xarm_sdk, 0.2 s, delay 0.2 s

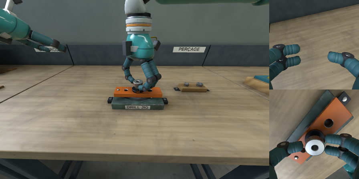R 455 -10 918, 0 0 -100, -74 -67 0, 36, tips 0 -27 129, 12 26 130, -12 25 130. L 551 284 1016, 79 -21 -58, -32 -94 -9, 45, tips 0 32 129, 12 -31 130, -12 -30 130. Base. Head 0 32. Camera 198 0 1064, 85 0 -53, 0 -100 0
right.set_servo_cartesian([455.1, -9.7, 917.6, 179.9, -0.1, -47.8])
right.set_gripper_position(240)
right.move_thumb(0.0, -27.0, 128.9)
right.move_index(11.5, 25.9, 130.3)
right.move_middle(-11.5, 25.5, 130.3)
left.set_servo_cartesian([551.5, 283.8, 1016.0, -170.8, -54.0, -26.3])
left.set_gripper_position(304)
left.move_thumb(0.0, 31.6, 129.3)
left.move_index(11.5, -30.8, 130.1)
left.move_middle(-11.5, -30.5, 130.1)
base.move(0.0, 0.0, 0.0)
head.move(0.0, 32.0)

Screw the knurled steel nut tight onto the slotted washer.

right.set_servo_cartesian([453.8, -9.8, 917.2, 179.9, -0.1, 7.2])
right.set_gripper_position(239)
right.move_thumb(0.0, -26.3, 129.0)
right.move_index(11.5, 25.9, 130.2)
right.move_middle(-11.5, 25.4, 130.2)
left.set_servo_cartesian([551.5, 283.7, 1015.8, -170.8, -54.0, -26.3])
left.set_gripper_position(308)
left.move_thumb(0.0, 32.2, 129.4)
left.move_index(11.5, -30.9, 130.0)
left.move_middle(-11.5, -29.8, 130.1)
base.move(-0.2, 0.1, 0.0)
head.move(0.0, 31.9)
